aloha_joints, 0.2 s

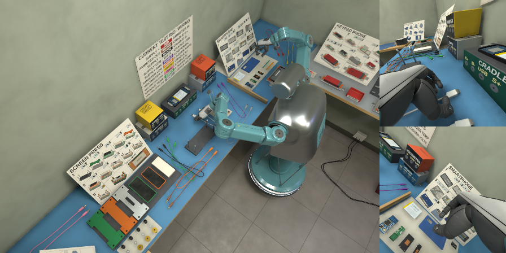R joints 150 72 -81 123 -83 100 -125, 469 -309 221, 0 4 -100, 100 -7 0, 11, tips 15 28 124, 15 65 125, 6 44 75. L joints 130 32 -115 106 -118 99 -10, 654 240 20, 54 -2 -84, -4 -100 0, 13, tips 18 -27 107, 18 -67 108, 6 -43 74. Torso joints 87. Base. Camera 186 1122 1474, 27 -46 -85, -86 -50 -1
[2.265, 0.560, -1.999, 1.846, -2.067, 1.724, -0.167, 0.14, 0.018, -0.027, 0.107, 0.018, -0.067, 0.108, 0.006, -0.043, 0.074, 2.625, 1.264, -1.406, 2.143, -1.457, 1.743, -2.176, 0.11, 0.015, 0.028, 0.124, 0.015, 0.065, 0.125, 0.006, 0.044, 0.075, 0.087, 0.000, 0.000, 0.000]

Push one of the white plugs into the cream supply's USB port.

[2.230, 0.536, -2.009, 1.785, -2.095, 1.690, -0.179, 0.13, 0.017, -0.027, 0.106, 0.018, -0.067, 0.108, 0.006, -0.043, 0.073, 2.625, 1.265, -1.405, 2.143, -1.456, 1.743, -2.176, 0.12, 0.015, 0.028, 0.124, 0.014, 0.065, 0.126, 0.006, 0.044, 0.075, 0.087, 0.000, 0.000, 0.000]
